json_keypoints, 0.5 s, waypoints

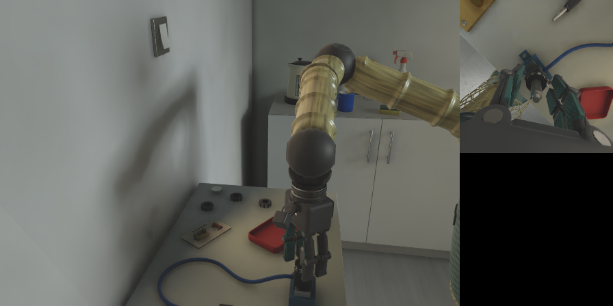R 439 316 894, 0 0 -100, 83 -56 0, 54. Camera 221 913 1391, 50 -77 -39, -85 -53 -3
{"arm": {"points": [438.8, 316.0, 1014.4, 408.3, 336.4, 894.4, 469.1, 295.0, 894.5]}}

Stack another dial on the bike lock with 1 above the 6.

{"arm": {"points": [458.9, 291.0, 1083.0, 433.2, 317.8, 963.1, 484.2, 264.9, 962.9]}}
